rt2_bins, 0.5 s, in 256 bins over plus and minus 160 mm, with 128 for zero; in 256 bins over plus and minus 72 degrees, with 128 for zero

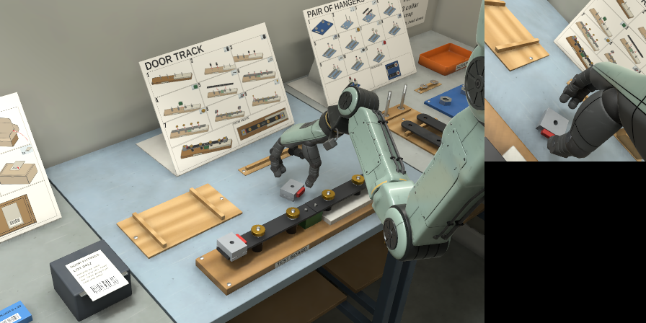R 641 -69 912, 0 1 -100, 88 47 0, 61, tips 19 16 149, 31 96 150, 8 96 150, -13 49 80. Base. Camera -367 664 1812, 71 -41 -57, -48 -88 4

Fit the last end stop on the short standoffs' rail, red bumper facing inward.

0 129 126 122 128 128 128 119 128 128 128 128 128 128 128 128 128 128 128 128 128 128 128
